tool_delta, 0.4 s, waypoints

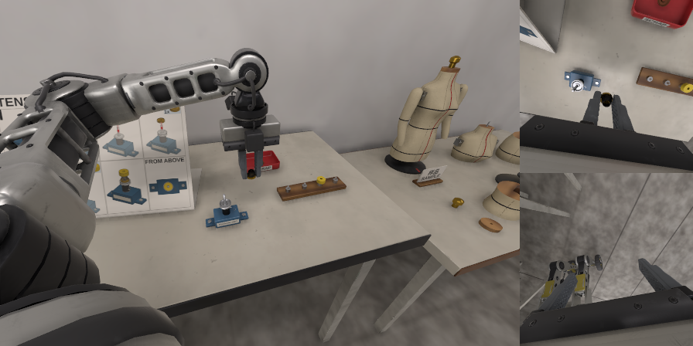R 445 248 -101, 0 100 0, 79 0 -61, 110. L -20 271 382, 0 100 1, 96 0 26, 21. Base. Head 38 36. Camera 395, 0 58 81, 100 0 0

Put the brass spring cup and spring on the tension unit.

R500500500 L486437514501499500492 B500500500 E499500
